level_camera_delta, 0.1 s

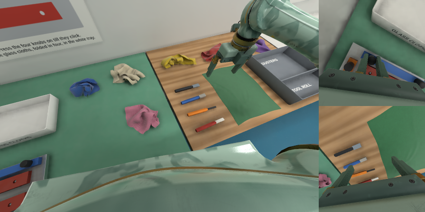R 273 341 350, 0 100 0, 99 0 17, 110. L -655 426 -66, -20 94 29, 81 0 58, 23. Base. Head -10 62. Camera 1282, 0 88 47, 100 0 0

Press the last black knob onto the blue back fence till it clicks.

R500500500 L500502499500500500477
